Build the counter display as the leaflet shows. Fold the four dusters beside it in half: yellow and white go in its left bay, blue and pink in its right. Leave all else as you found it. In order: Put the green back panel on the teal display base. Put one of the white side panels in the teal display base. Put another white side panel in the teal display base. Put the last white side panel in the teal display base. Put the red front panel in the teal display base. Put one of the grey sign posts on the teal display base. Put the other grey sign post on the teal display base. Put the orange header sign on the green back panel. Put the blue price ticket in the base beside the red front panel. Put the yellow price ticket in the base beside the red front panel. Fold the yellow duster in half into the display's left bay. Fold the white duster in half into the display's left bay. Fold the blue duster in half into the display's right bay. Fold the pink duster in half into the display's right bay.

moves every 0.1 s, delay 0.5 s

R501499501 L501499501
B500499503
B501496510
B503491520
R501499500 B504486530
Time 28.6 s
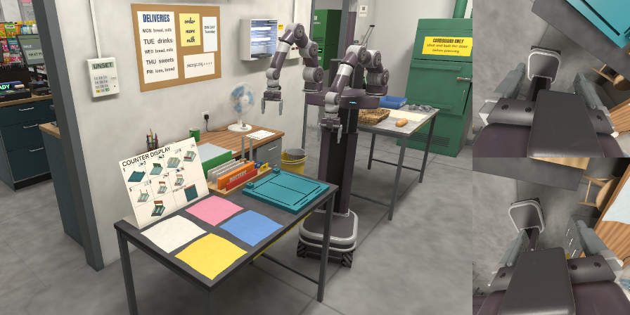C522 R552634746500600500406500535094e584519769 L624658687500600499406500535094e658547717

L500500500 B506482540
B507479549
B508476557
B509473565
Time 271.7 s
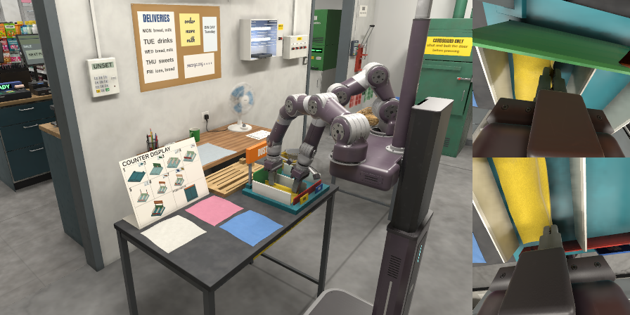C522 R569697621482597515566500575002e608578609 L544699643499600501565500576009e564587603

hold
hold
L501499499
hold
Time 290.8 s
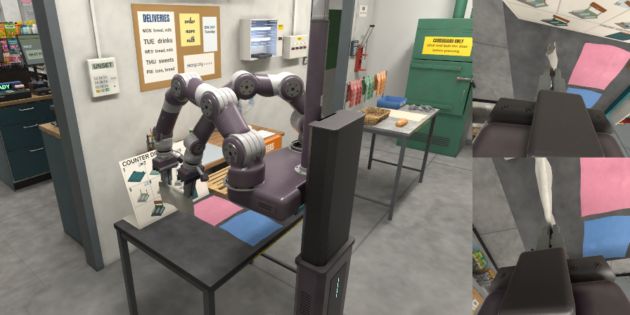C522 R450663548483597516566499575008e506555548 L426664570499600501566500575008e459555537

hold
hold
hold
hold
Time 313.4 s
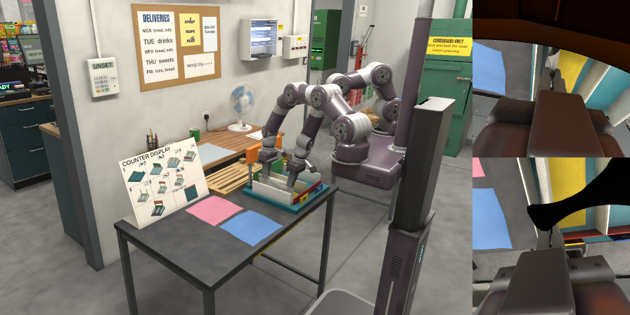C522 R561684610477597511565506576007e605567604 L535685632494600495565507575008e562574597

R509510508 L508510508
R509510508 L508510509
R508510508 L508510508
R508509508 L508510507
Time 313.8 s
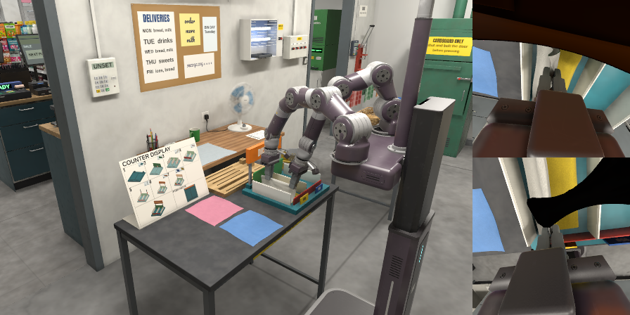C522 R564689614477597511565506576007e608571606 L539689637494600495565508575008e564579600

R508509507 L507510507
R507509505 L507509506
R506509505 L506508505
R505507505 L505507504
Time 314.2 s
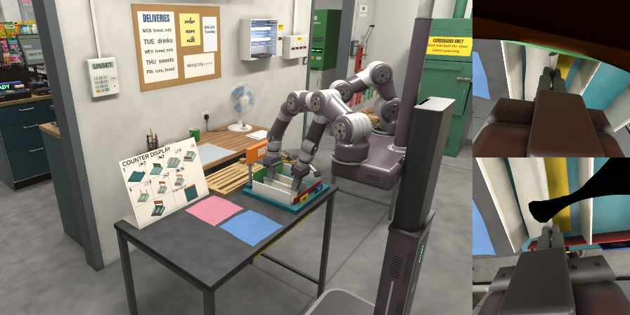C522 R568693618477597511565506576007e610575609 L542694640494600495565507575008e566584602

R503505503 L504505503
R502502501 L503503501
hold
hold
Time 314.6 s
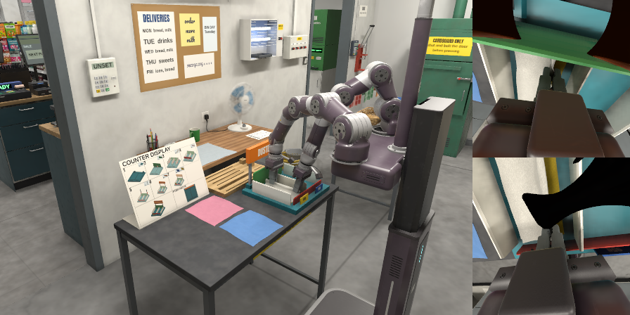C522 R570698621477597511565506576007e612579611 L545698644494600495565507575008e568589604

hold
R501500500
hold
L500499499
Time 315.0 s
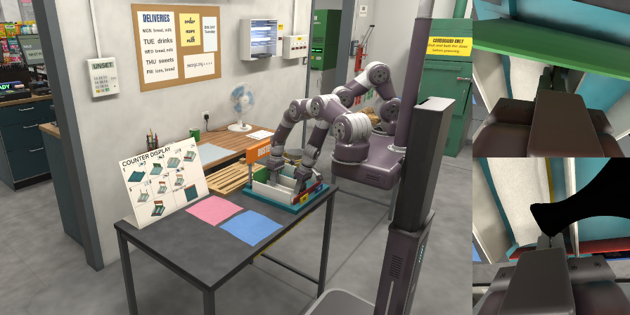C522 R572700623477597511565506576007e613582612 L546701645494600495565507575008e569592605

hold
L500499499
hold
hold
R500499499500500500511 L500499500500500500510
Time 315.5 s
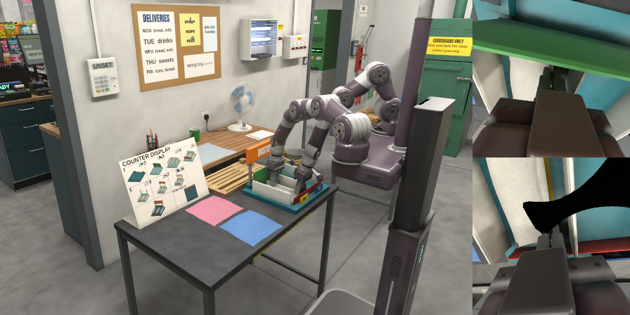C522 R572700623477597511565506576007e614582612 L546701645494600495565507575008e569592605

hold
hold
L501499499
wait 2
R501498500 L501498499
R501497500 L501497499
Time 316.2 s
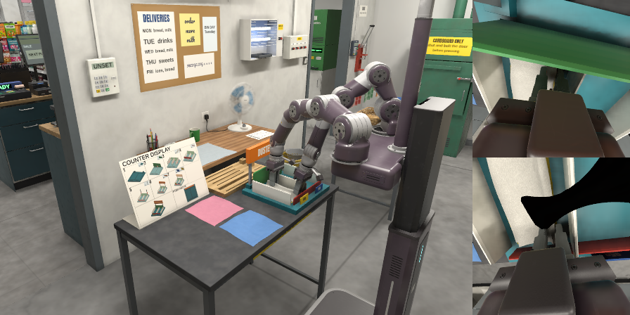C522 R572700623477597511565506576018e613582612 L546701645494600495565507575018e569593605

R501495500 L501495500501500500500
R501493500501500500500 L501492500
R501491500502501499500 L501491500501500499500
R502491500 L501490500501500499500
R501489500501500499500 L501488500502500499500
R501487500501500499500 L501487499
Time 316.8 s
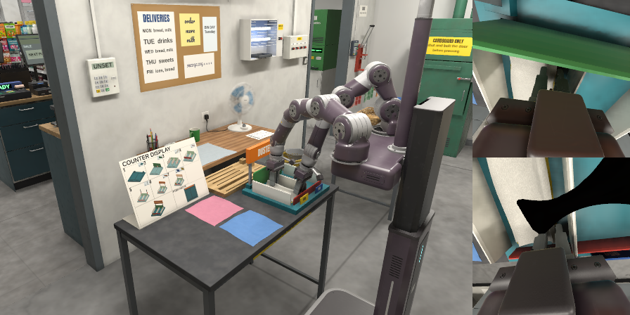C522 R572700623477597511565506576018e613581612 L546700645494600495565507575018e569592605

R499482499501501499500 L500483499501500499500
R499479498501501499500 L500478498501500498500
R499477497502500499500 L500476497
R499478497 L499477496501500499500
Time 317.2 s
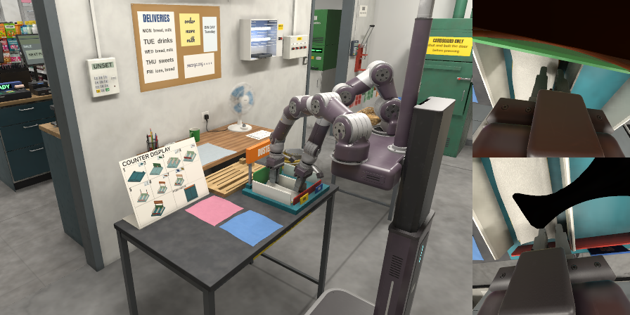C522 R572696623478597513565504576018e614578611 L546697646495600497565505576018e569589604

R497478495501500499500 L496478495501500499500
R493480492501501499500 L493479492501500499500
R489484487 L490483487
R486487483500500499500 L487487483
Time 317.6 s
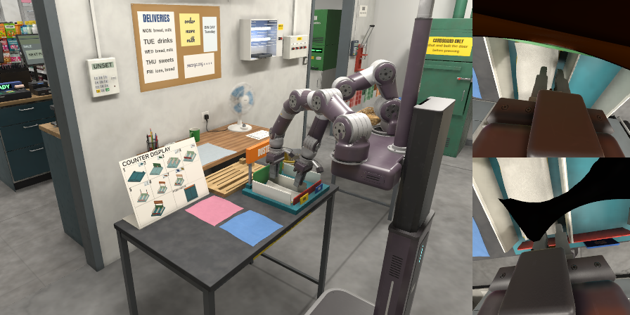C522 R572689623480597515566502575018e613571611 L546689645497600499565502576018e568582603

R486489483 L486489483
R488491486 L488491485
R493494490 L492493490
R496496494 L496495494
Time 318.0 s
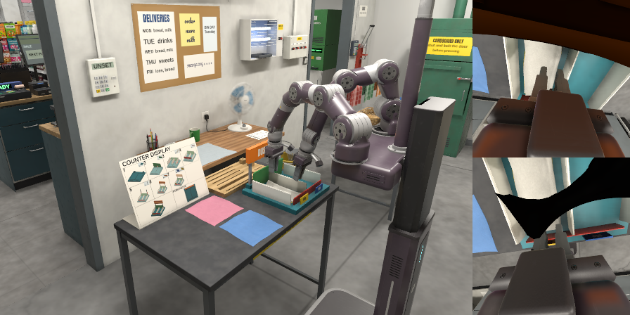C522 R570680620481597517566500575018e613563609 L544680643499600501565500576018e567573600

R498498497 L499498497
hold
hold
hold
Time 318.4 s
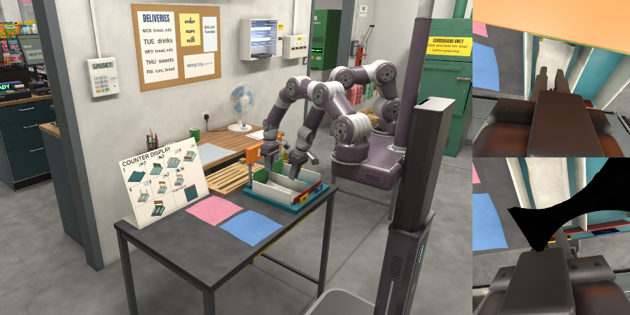C522 R564676614482597516566500575018e609560605 L538676636499600501565500576018e564567596

hold
R499499497500500500522 L499499497500500500522
R496500493 L496499493
R492501488 L491500487
R488502483 L487502482
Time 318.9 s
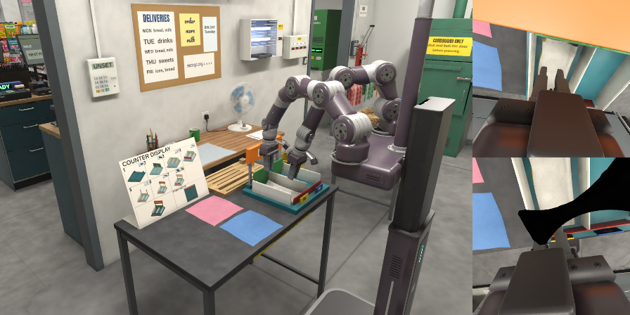C522 R563675613482597516566500575018e608559604 L537675635499600501565500576018e563566595

R484502478 L484502477
R481502475 L482502475
R481503474 L482502473
R481503474500500501500 L481503473
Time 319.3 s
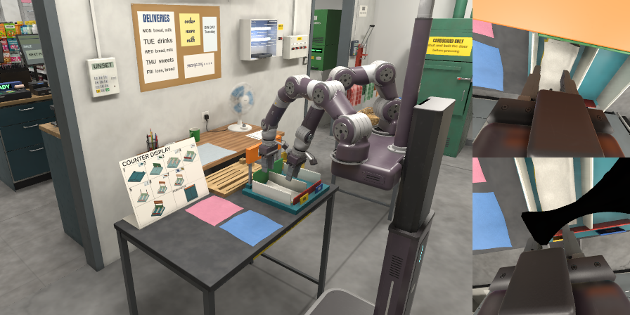C522 R561675611482597516566500575040e608560603 L536675634499600501566500576040e562566595

R481503474 L481503474500500500500
R481502475 L482502475
R483502477 L484502477
R486502481 L487502480
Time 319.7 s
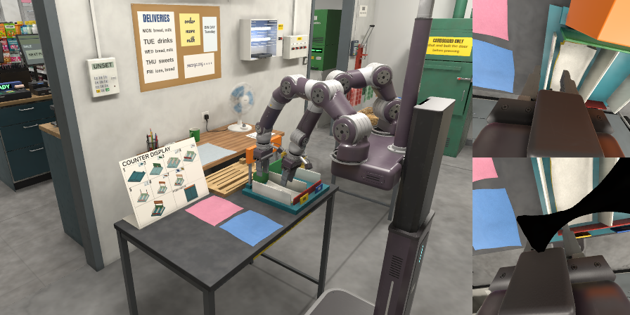C522 R554676602482597516566500575040e604563598 L528677624499600501565500576040e557565590

R490501487 L491501486
R495500492 L495499492
R499499496 L499499497
Re493497497 L501499499
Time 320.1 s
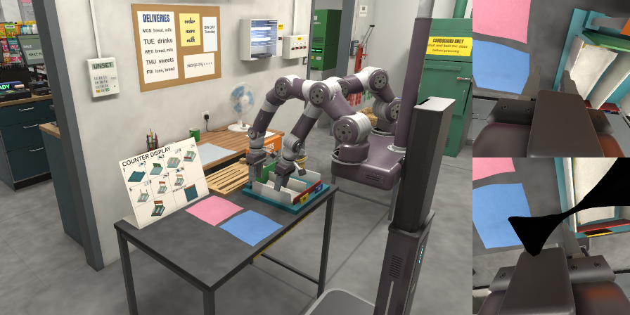C522 R545678591482597517566500575040e600568591 L520678613499600501566499576040e551565584

R501499500e494496498 Le501501500
hold
hold
L501499500
